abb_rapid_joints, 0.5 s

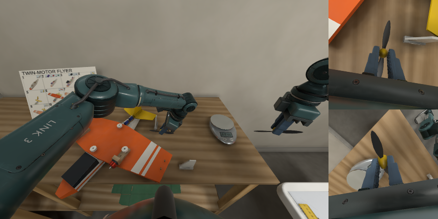R joints 112 79 -101 109 97 -99 -31, 389 -400 194, 0 0 -100, -87 49 0, 17. L joints 96 -9 -117 63 93 -94 -30, 496 11 66, 9 49 -87, 99 -17 1, 17. Torso joints 375. Base. Head 0 38. Camera 116 0 495, 79 0 -62, 0 -100 0
T_ROB_R: MoveAbsJ [112.2,79.3,-101.3,108.9,97.4,-98.8,-30.8], vmax, fine, tool0;
T_ROB_R: g_MoveTo 16.8;
T_ROB_L: MoveAbsJ [95.7,-9.0,-116.6,63.3,92.9,-93.9,-29.7], vmax, fine, tool0;
T_ROB_L: g_MoveTo 16.8;
Set_torso [374.5];
Set_base [0.0,0.0,0.0];
Set_head [0.0,38.0];

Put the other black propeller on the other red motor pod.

T_ROB_R: MoveAbsJ [112.4,79.2,-101.1,108.8,97.6,-99.1,-30.7], vmax, fine, tool0;
T_ROB_R: g_MoveTo 0.2;
T_ROB_L: MoveAbsJ [108.4,-3.8,-109.7,69.6,100.1,-102.9,-30.4], vmax, fine, tool0;
T_ROB_L: g_MoveTo 0.4;
Set_torso [372.9];
Set_base [0.0,-0.1,0.0];
